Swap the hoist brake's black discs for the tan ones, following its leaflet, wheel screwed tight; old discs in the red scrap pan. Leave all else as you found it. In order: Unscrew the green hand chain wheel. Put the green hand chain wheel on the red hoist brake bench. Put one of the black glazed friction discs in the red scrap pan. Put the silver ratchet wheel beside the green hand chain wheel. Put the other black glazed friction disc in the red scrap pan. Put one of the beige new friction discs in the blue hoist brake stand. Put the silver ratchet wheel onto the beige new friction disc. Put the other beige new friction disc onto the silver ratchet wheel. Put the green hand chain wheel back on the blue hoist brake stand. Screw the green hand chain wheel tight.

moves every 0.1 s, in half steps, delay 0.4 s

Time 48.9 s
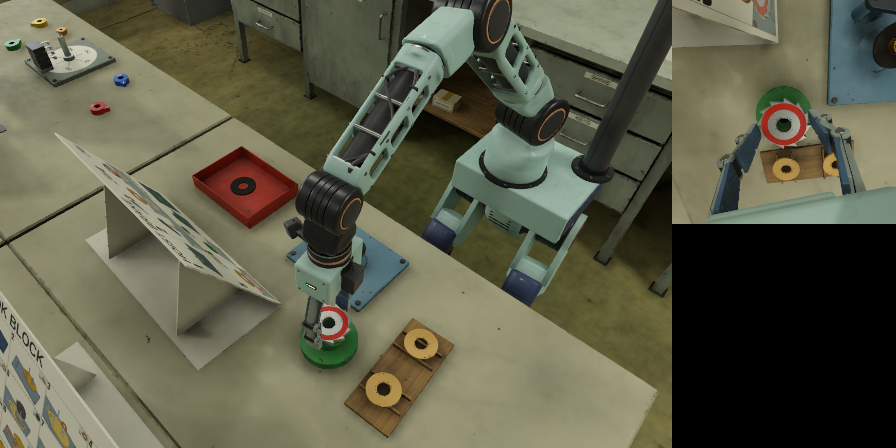C548 R503685362500600500553500585077e554584427

R498522499
R500524500
R502514501
R502510501
R500506500
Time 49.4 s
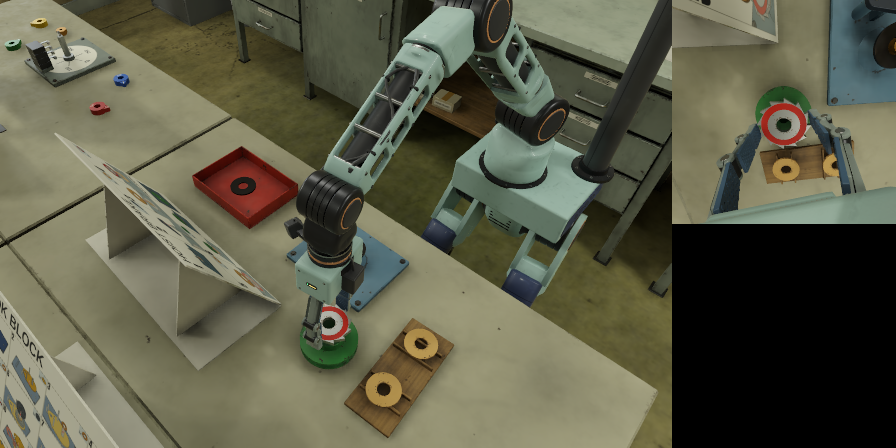C548 R502686362500600500553500585077e553584427

hold
R500502500500500500511
hold
hold
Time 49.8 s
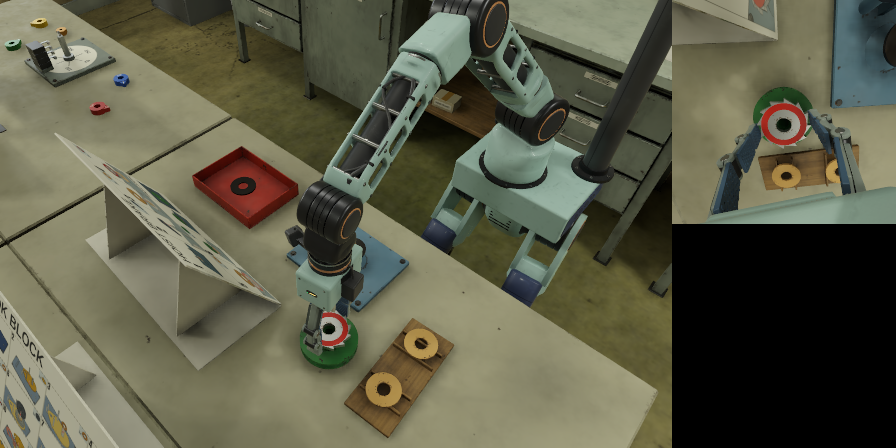C548 R502690362500600500553500585077e553585426

hold
R499496502
R499482502
R501464502
